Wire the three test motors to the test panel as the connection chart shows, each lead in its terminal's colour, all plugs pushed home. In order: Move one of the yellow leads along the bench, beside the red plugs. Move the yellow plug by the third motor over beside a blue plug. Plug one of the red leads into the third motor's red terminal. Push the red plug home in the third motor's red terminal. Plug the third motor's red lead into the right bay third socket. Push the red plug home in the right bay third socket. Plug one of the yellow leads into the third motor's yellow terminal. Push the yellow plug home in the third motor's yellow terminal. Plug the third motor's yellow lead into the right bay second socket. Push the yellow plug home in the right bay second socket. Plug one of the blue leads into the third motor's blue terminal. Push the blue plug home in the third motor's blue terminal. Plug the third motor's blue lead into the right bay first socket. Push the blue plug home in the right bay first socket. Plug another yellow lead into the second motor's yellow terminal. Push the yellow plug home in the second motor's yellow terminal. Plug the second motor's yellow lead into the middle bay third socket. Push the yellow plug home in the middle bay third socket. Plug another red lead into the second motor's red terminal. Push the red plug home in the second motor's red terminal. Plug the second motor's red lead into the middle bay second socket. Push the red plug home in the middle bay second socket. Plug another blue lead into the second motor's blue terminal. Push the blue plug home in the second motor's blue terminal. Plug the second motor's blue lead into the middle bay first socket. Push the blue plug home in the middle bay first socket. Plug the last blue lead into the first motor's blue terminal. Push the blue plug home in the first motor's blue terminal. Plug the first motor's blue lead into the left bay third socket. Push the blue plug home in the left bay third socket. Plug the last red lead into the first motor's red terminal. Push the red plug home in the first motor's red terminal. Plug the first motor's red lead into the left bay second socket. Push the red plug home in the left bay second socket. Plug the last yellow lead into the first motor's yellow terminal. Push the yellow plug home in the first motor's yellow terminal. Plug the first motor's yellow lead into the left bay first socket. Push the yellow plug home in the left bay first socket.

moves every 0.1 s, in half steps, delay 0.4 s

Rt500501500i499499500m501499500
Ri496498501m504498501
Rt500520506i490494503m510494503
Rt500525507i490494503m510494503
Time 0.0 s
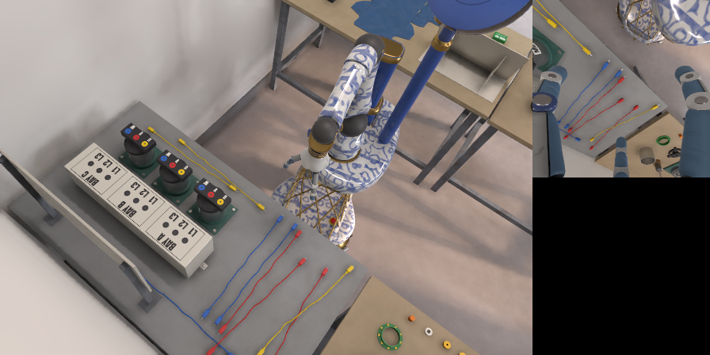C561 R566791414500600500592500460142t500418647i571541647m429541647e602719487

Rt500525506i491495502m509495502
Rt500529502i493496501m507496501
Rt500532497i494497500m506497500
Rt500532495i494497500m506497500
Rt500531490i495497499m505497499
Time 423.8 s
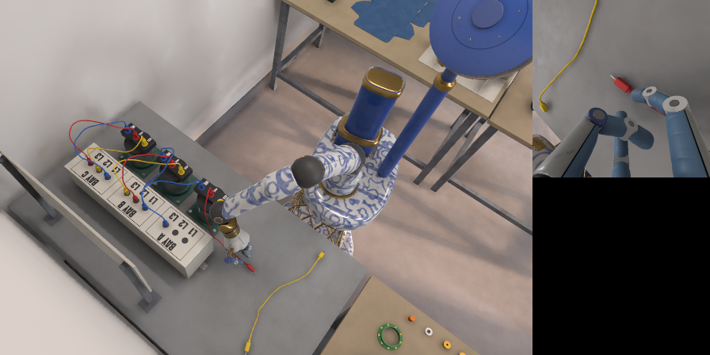C561 R518857361538587468434550556033t500528602i520512647m480511646e556751394

R507522494
R505514497
hold
hold
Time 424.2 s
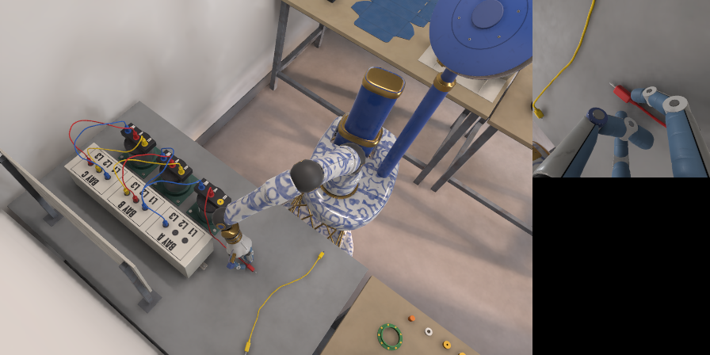C561 R521862358538587468434550556033t500528602i520512647m480511646e555753392

Ri500500501m500500501
Ri493496501m507496501
Ri490494498m510495498
Ri492496498
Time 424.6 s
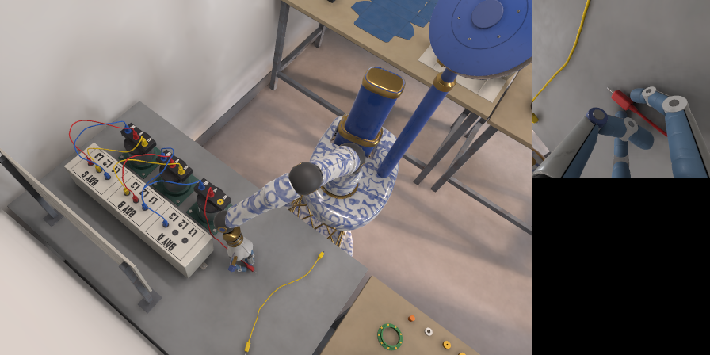C561 R522865357538587468434550556033t500528602i520511646m480511646e555755391

Ri495497498
Ri496499499
hold
hold
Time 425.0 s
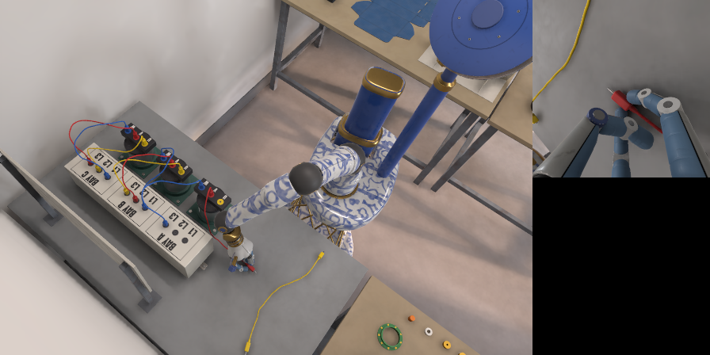C561 R522865357538587468434550556023t500528602i514507646m486507646e555755391

hold
hold
hold
Ri485493491m515492491
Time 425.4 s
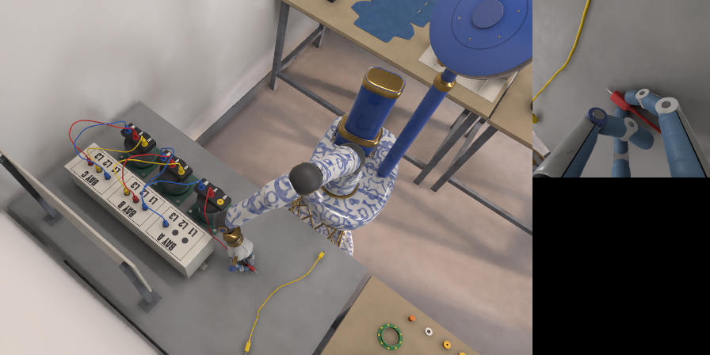C561 R522865357538587468434550556022t500528602i513506646m487507646e555755391

hold
Rm514494492
Ri486498494m513498494
Rm513500494
Rt500500498
hold
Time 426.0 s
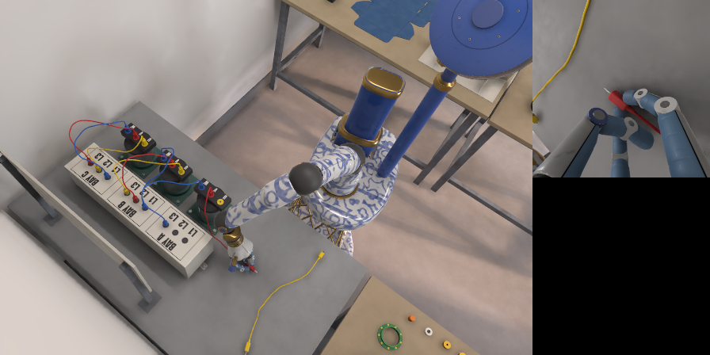C561 R522865357538587468434550556020t500528602i512503645m488503644e555755391

hold
hold
R497474503500500502500
R492448508503500505500
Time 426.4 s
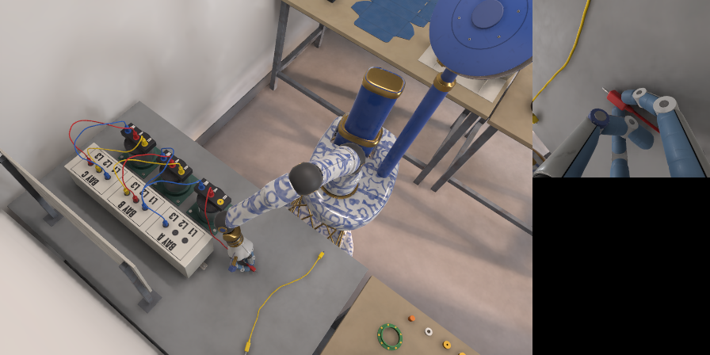C561 R522865357538587468434550556019t500528601i513502645m488503644e555755391

R487426515508498508500
R480416521511498512500
R473408527514498515500
R470402531517496519500
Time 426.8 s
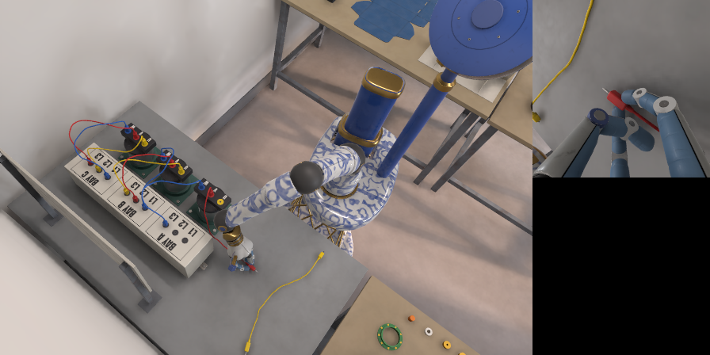C561 R521860357537588469433548556019t500528600i512502645m488503644e557751392

R469400534517496519500e546460514
R469400536517496521500
R469400536517496521500
R469400536519496520500
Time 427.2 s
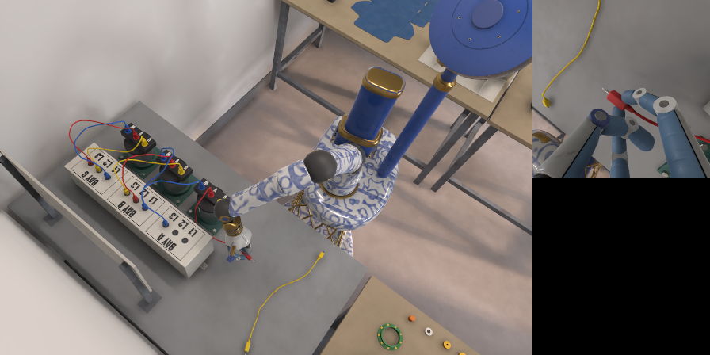C561 R516844362529593476428537559019t500528600i512502645m488503644e564744395

R467400534519496520500
R467400534519496520500
R467400534517496521500
R467400536517498521500
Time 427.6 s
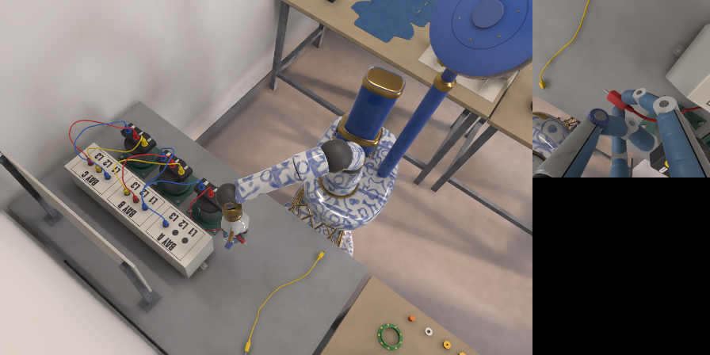C561 R509820371513599489422517560019t500528600i512502645m488503644e575734400

R469400536517498521500
R469400536517496521500
R469402534517496521500
R467402534517496523500
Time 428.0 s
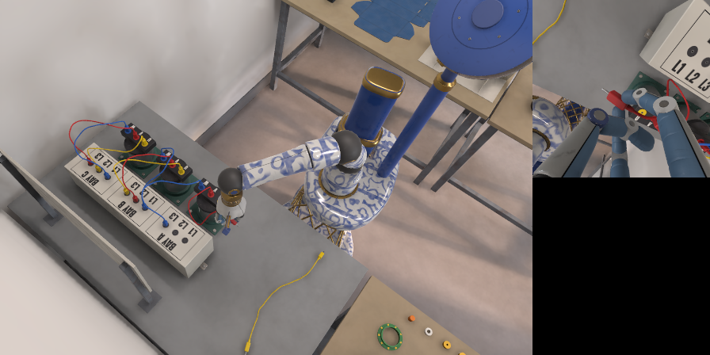C561 R502802378500600499419500559019t500528600i512502645m488503644e579730404

R463406535520498524500
R457410536520498526500
R450428532521500530500
R444452525523500532500
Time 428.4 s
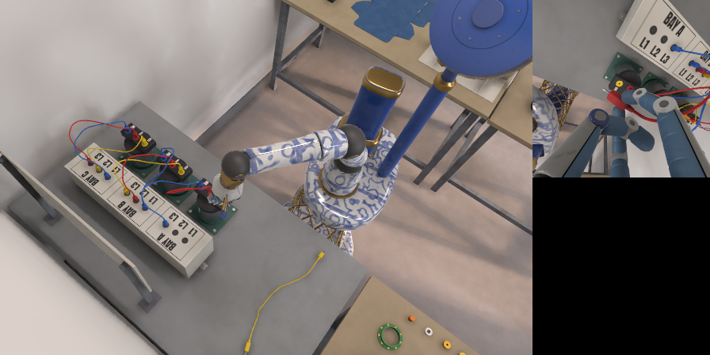C561 R494779387482598512420478556019t500528600i512502645m488503644e581728407

R440488516523502532500
R433524505523504532500
R435558492523504532500e502532444
R438580479521500530500e504540434
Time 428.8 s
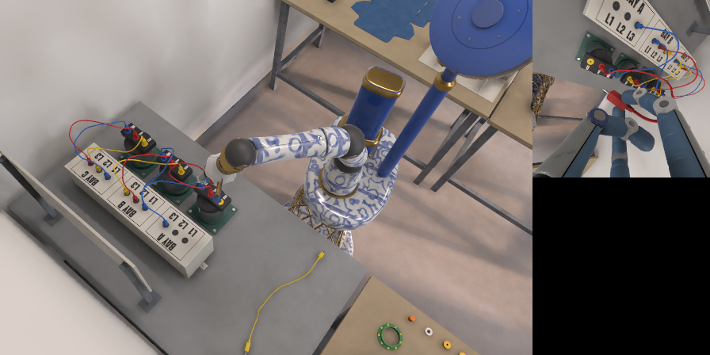C561 R485764393465591523425458552019t500528600i512502645m488503644e581728407

R447592467518496527500e504542436
R457598463515494523500
R466602456515490519500
R471600451512488518500
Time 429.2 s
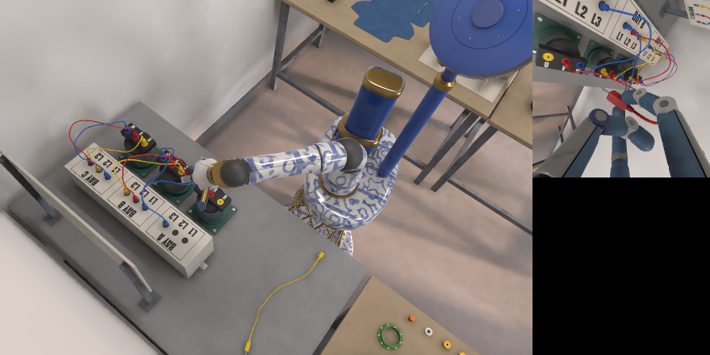C561 R472770394448577538438436545019t500528600i512502645m488503644e580733399

R475600450510486516500
R477602452507486515500
R480600455507486515500
R483592461507488515500
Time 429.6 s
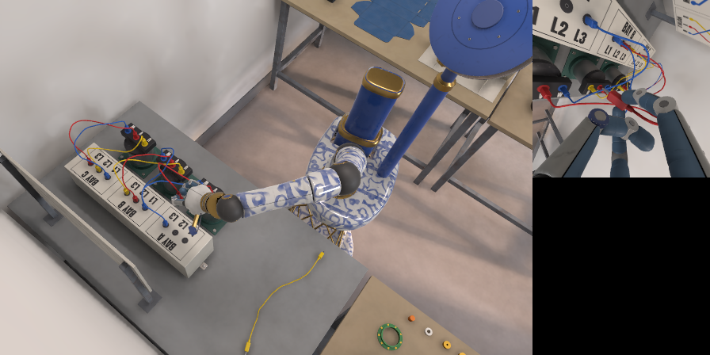C561 R462790386436563544447422535019t500528600i512502645m488503644e579742386

R490578476507492513500
R496560491505496511500
R500534498
hold
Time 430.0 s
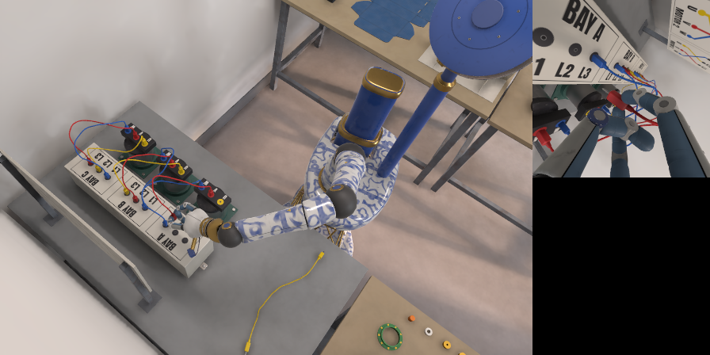C561 R457810377426553541453415525019t500528600i512502645m488503644e579756374

hold
hold
hold
R502510500497500503500
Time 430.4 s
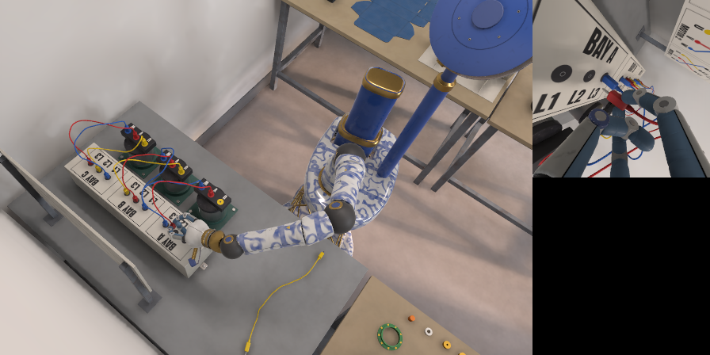C561 R456820375422547541458412522019t500528600i512502645m488503644e581767367

R503518497491500506500
R505518495489500507500
R503516497491500504500
R502518500495500503500
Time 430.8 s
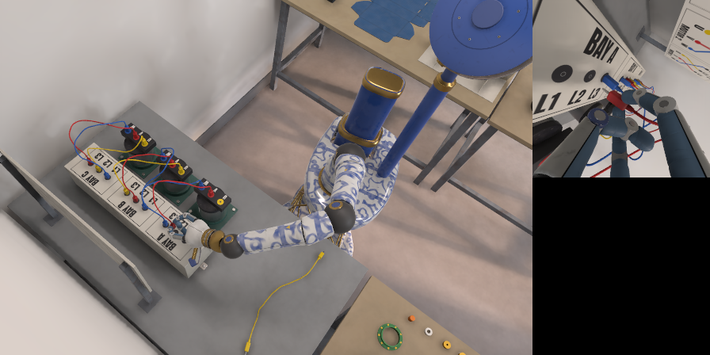C561 R456820375422547540458412522019t500528600i512502645m488503644e581767367

R500518500
R500516500
R500516500
hold
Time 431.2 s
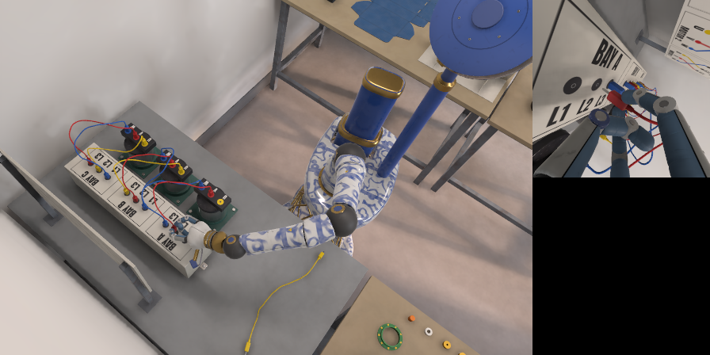C561 R457824374420547537462412528019t500528600i512502645m488503644e583769365

hold
R500502500
hold
hold
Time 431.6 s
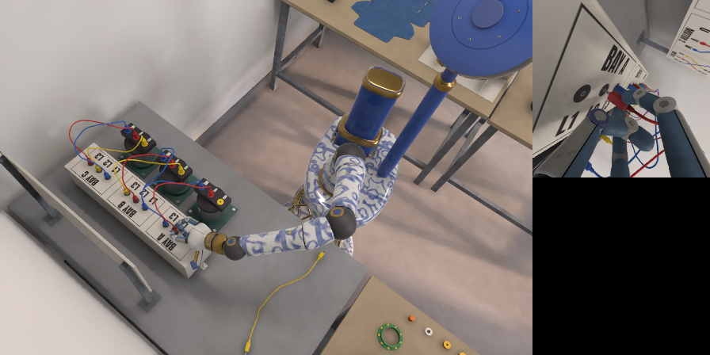C561 R457827374419546537463412528020t500528600i512503645m488504644e583772364

R500510500
R500516500
R500512500
R498502500
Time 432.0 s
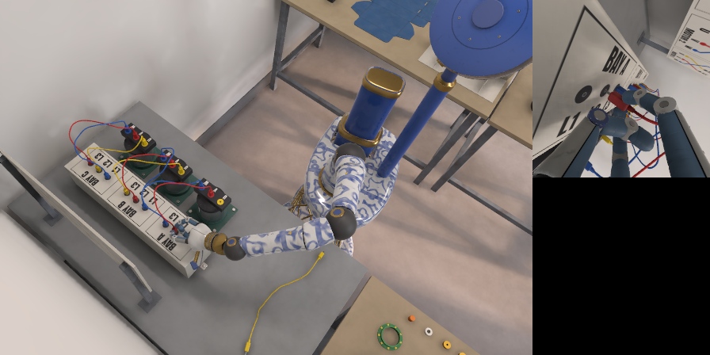C561 R457827374419546537463412528020t500528600i512503645m488504644e583772364

hold
hold
hold
hold
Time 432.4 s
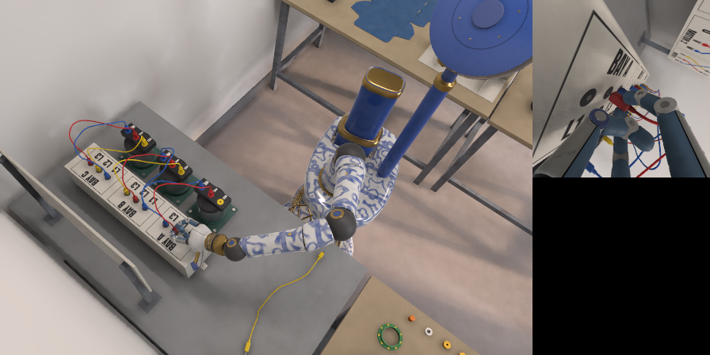C561 R457829374419546537463412528020t500528600i512504645m488505645e583773364

hold
Rt500500502i507504499m493504499
hold
Rt500500499i507504499m493504499
Ri508505500m492505500
Ri504504502m496503502
